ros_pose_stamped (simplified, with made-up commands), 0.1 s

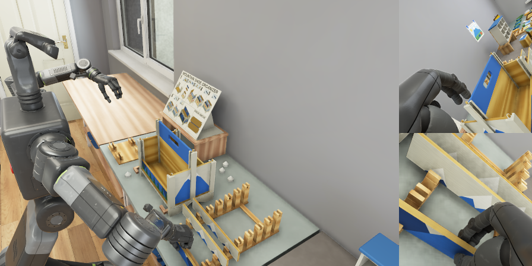R 340 -326 828, 1 0 -100, 100 0 1, 4, tips 15 37 124, 24 55 126, 6 56 125, -10 40 59, -20 37 56. L 335 355 1183, 25 -43 -87, -43 76 -50, 60, tips 15 -9 124, 24 -84 125, 6 -84 125, -10 -40 66, -21 -39 60. Base. Camera -3 -944 1719, 48 73 -49, 85 -53 4
right_pose: {position: {x: 0.3402, y: -0.3255, z: 0.8284}, orientation: {x: 0.708, y: 0.706, z: 0.003, w: 0.001}}
right_gripper: {position: 0.0038}
right_thumb: {thumb_x: 0.0148, thumb_y: 0.0368, thumb_z: 0.1238}
right_index: {index_x: 0.0237, index_y: 0.0554, index_z: 0.1257}
right_middle: {middle_x: 0.0060, middle_y: 0.0558, middle_z: 0.1248}
right_ring: {ring_x: -0.0097, ring_y: 0.0400, ring_z: 0.0591}
right_little: {little_x: -0.0198, little_y: 0.0368, little_z: 0.0557}
left_pose: {position: {x: 0.3347, y: 0.3547, z: 1.1835}, orientation: {x: -0.247, y: 0.934, z: -0.248, w: 0.068}}
left_gripper: {position: 0.0599}
left_thumb: {thumb_x: 0.0150, thumb_y: -0.0091, thumb_z: 0.1242}
left_index: {index_x: 0.0239, index_y: -0.0840, index_z: 0.1253}
left_middle: {middle_x: 0.0062, middle_y: -0.0839, middle_z: 0.1250}
left_ring: {ring_x: -0.0095, ring_y: -0.0400, ring_z: 0.0664}
left_little: {little_x: -0.0213, little_y: -0.0391, little_z: 0.0597}
base: {forward: 0.0000, left: 0.0000, turn_left: 0.000}

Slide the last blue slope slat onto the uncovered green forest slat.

right_pose: {position: {x: 0.3400, y: -0.3247, z: 0.8496}, orientation: {x: 0.708, y: 0.706, z: 0.003, w: 0.001}}
right_gripper: {position: 0.0000}
right_thumb: {thumb_x: 0.0168, thumb_y: 0.0561, thumb_z: 0.1165}
right_index: {index_x: 0.0209, index_y: 0.0425, index_z: 0.1206}
right_middle: {middle_x: 0.0055, middle_y: 0.0468, middle_z: 0.1206}
right_ring: {ring_x: -0.0099, ring_y: 0.0402, ring_z: 0.0583}
right_little: {little_x: -0.0189, little_y: 0.0367, little_z: 0.0561}
left_pose: {position: {x: 0.3348, y: 0.3547, z: 1.1835}, orientation: {x: -0.247, y: 0.934, z: -0.248, w: 0.067}}
left_gripper: {position: 0.0594}
left_thumb: {thumb_x: 0.0152, thumb_y: -0.0096, thumb_z: 0.1242}
left_index: {index_x: 0.0238, index_y: -0.0842, index_z: 0.1253}
left_middle: {middle_x: 0.0062, middle_y: -0.0840, middle_z: 0.1250}
left_ring: {ring_x: -0.0095, ring_y: -0.0400, ring_z: 0.0665}
left_little: {little_x: -0.0209, little_y: -0.0384, little_z: 0.0589}
base: {forward: 0.0000, left: -0.0001, turn_left: 0.000}
